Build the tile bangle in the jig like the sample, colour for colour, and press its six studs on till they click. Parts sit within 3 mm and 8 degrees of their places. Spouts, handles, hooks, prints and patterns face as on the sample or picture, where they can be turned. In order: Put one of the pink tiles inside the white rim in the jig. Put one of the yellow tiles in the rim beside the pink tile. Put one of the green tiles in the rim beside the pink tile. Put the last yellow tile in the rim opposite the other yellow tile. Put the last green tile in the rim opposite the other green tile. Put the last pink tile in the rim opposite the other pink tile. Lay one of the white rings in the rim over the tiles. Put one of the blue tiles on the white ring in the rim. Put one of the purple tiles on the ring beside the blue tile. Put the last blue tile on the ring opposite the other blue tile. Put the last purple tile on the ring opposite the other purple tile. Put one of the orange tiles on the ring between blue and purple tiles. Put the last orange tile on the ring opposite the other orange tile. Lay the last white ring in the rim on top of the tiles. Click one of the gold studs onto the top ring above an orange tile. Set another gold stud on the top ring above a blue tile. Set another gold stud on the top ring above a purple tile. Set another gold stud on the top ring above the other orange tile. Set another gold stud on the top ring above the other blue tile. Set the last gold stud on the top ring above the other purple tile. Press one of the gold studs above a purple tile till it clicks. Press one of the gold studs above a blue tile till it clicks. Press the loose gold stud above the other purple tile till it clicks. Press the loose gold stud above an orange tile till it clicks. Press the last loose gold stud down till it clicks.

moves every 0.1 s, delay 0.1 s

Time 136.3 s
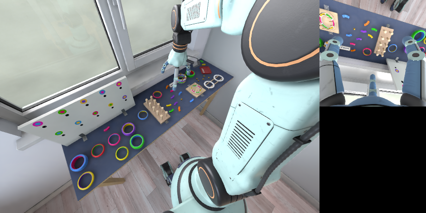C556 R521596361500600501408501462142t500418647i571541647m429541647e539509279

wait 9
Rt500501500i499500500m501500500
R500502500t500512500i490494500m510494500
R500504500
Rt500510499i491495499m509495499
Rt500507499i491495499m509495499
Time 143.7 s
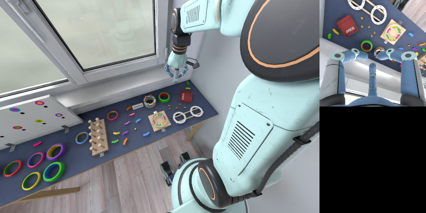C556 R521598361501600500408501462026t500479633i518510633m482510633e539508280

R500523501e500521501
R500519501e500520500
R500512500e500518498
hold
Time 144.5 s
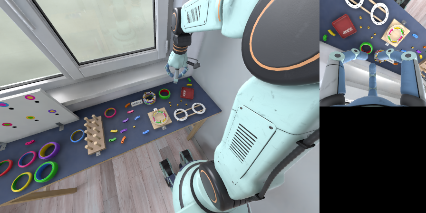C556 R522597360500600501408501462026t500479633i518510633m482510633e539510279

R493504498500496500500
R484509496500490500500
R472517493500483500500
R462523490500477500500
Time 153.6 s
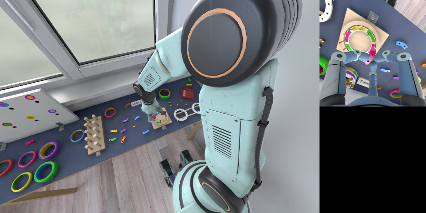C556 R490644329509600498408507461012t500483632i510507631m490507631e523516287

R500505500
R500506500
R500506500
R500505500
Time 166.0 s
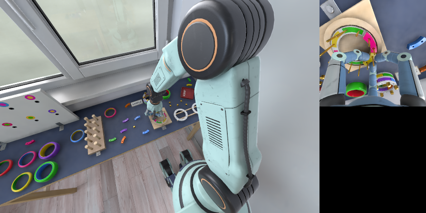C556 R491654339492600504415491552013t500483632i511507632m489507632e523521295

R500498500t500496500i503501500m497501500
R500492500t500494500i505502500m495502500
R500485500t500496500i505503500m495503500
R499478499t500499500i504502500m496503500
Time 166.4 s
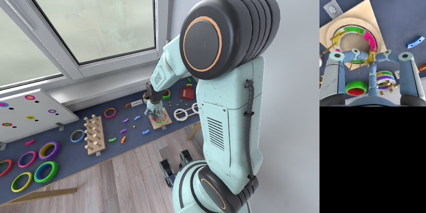C556 R491652339492600504415491552020t500479632i514509632m486508632e524520294

R497473498500502500500i503501501m497502501
R489473492499509500500i502501501
R479477485498516500500
R470485479498523499500
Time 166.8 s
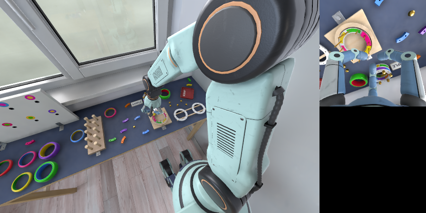C556 R487641337492600504420491560026t500478632i518510633m483510632e527515287

R464491474497528499500m499500500
R461495471497531500500
R459498469497533500500
R457500468497534499500
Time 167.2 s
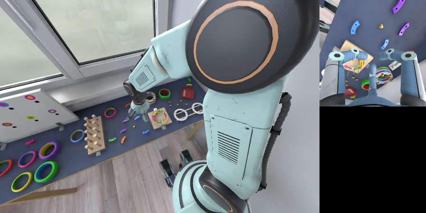C556 R471637325495600504452494588026t500479632i518510633m482510633e524514282

R456501468497534499500
R457501468497534500500
R458501468498534500500
R460503470498532499500
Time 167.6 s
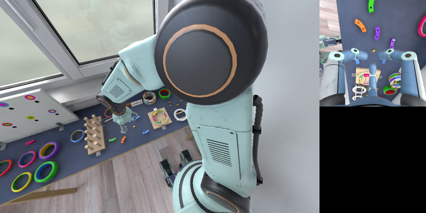C556 R452637311498600502502498600026t500479632i518511633m482510633e514517281

R462508472498530499500
R467514476498526499500
R474520481499521500500
R482524487500515500500
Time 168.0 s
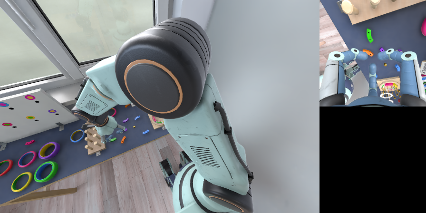C556 R437641300500600500542500591026t500479632i518511633m482510633e502523279

R488526491500510500500
R494521496
R498515499500502501500
R500507500
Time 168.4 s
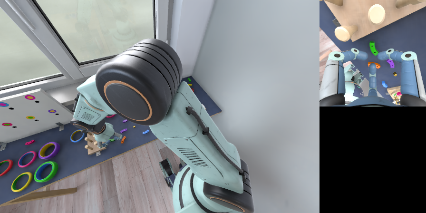C556 R432651297500600500553499585026t500479632i518511633m482510633e494529280

R501503500
hold
R500500500
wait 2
R499504500
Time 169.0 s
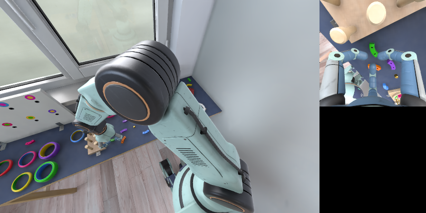C556 R432653297500600500554500584026t500479632i518511633m482510633e493530280

R499508500
R499511500
R499511500
R500509500
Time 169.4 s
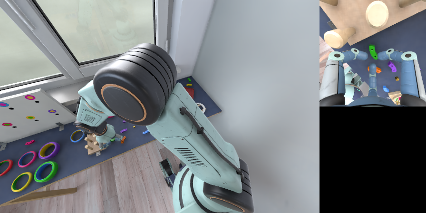C556 R432656297500600500554500584026t500479632i518511633m482510633e491532281

R500507500
hold
hold
hold
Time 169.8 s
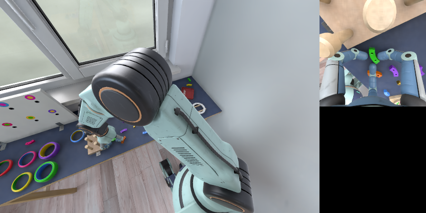C556 R431659297500600500554500584026t500479632i518511633m482510633e490533281

Rt500505500i496497500m504498500
hold
Rt500505500i496497500m504498500
Rt500504500i495498500m504497500
Rt500503500i495498500m504497500
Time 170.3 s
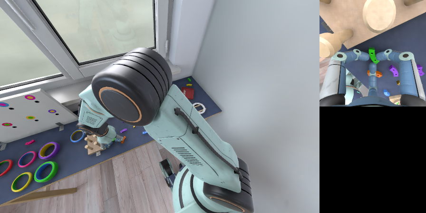C556 R432659297500600500554500584018t500483632i515508633m485509633e490533281

Rt500499500i499500500m501500500
Rt500501498i497498496m503500497
Rt500503497i494496494m506498495
Ri494496495
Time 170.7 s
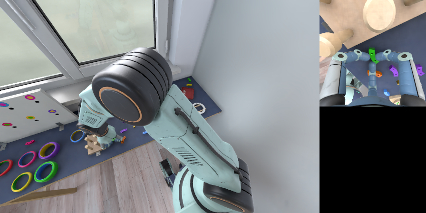C556 R431658297500600500554500584015t500484632i513508633m486507633e490533281

hold
Rm505500498
Ri493496496m505501498
hold
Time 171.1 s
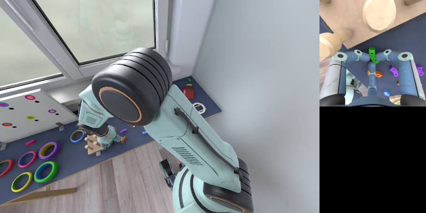C556 R432659297500600500554500584014t500485632i514508632m487505631e490533281

Ri493495496
hold
R500497500
R500490500i494496496m504502499
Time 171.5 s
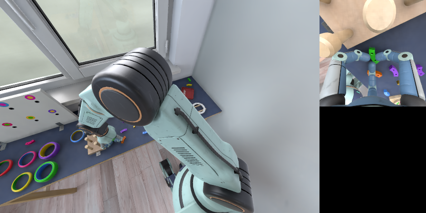C556 R432659297500600500554500584014t500485632i514507633m487505631e490533281

R501483500t500502499
R502479500i494495496m504503499
R505476501499501500500
R509474504499502500500
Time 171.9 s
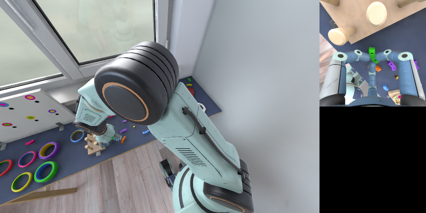C556 R432652297500600500554500584014t500485632i514508633m487505632e493530280

R516475507500503499500
R524477509500505499500
R532482512500507500500
R538488515500508500500
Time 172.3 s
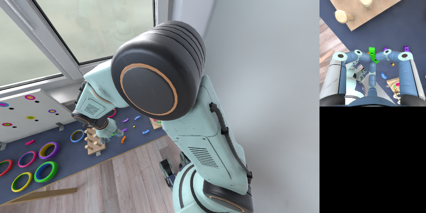C556 R439641299500600500558500581014t500485632i514507633m488506632e502523279

R543494517500508499500
R546498517500508499500
R548499518500509500500i493494495m504503499
R548500518500509499500
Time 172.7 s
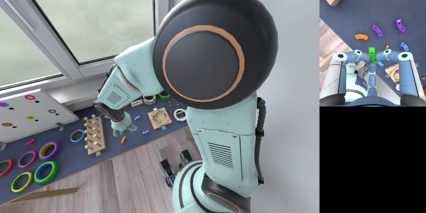C556 R458638306500600500568500574014t500485632i514507633m488506632e515516279

R548500518500510499500m505503498
R547500518500509499500t500503498i493494494
R545501518501509499500i492494494m506502498
R543502517501508499500
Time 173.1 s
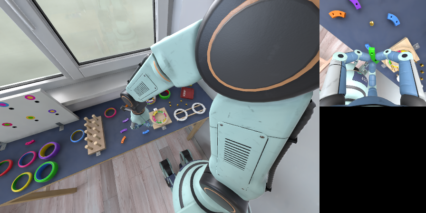C556 R479638314499600499577501563014t500485632i514507633m488506631e526512278

R539504515500507499500m505502498
R535508513500507499500
R525509510501505500500
R514509506501503500500
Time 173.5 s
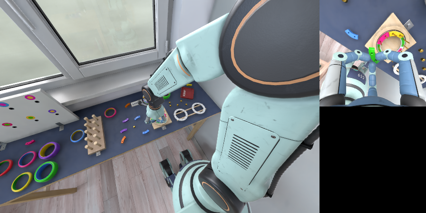C556 R496640320500600500584501554014t500485632i514507633m488506632e532511278

R506508502i493494494m504503499
R502504500500500499500t500502499i494495495m502503499
R500501500
Ri493495495
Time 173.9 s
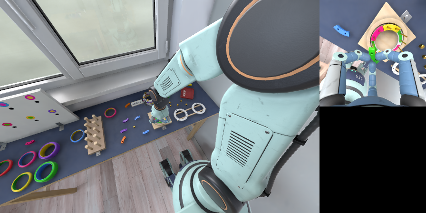C556 R500643322500600500586500552014t500485632i515507633m488506632e532511279

hold
hold
R500500501500502500500
R499501502500504500500
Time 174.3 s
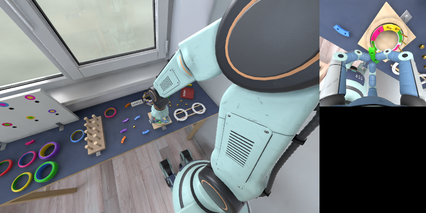C556 R500643322500600500586500552014t500485632i515506632m488507632e532511279

R499503502500504500500
R499504501
R500505500500501500500
R500505500
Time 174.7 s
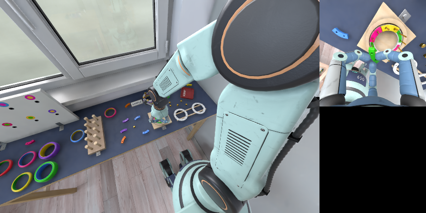C556 R500644322500600500588500547014t500485632i515506632m488507632e531512281

R500505500
R500506500
R500506500i492496495m503501500
R500505500
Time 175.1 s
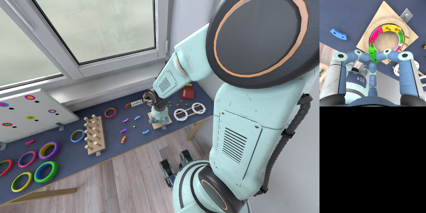C556 R500646322500600500588500547014t500485632i515506632m488507632e530513282

R501505500
R501505500
R500505500
R500506501
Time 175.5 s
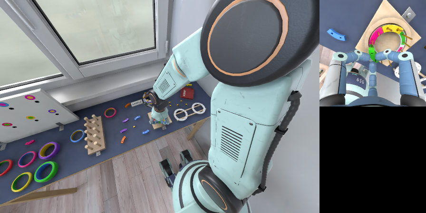C556 R500649322500600500588500547015t500485632i514507632m487508633e529514284

R500506501
R500505500
R500505500
R500505500
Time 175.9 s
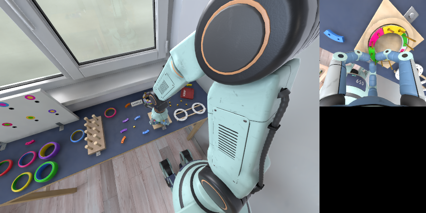C556 R500651322500600500588500547015t500485632i514507632m487508633e528515286

R500505500
R500505500
R500504500
R500502500
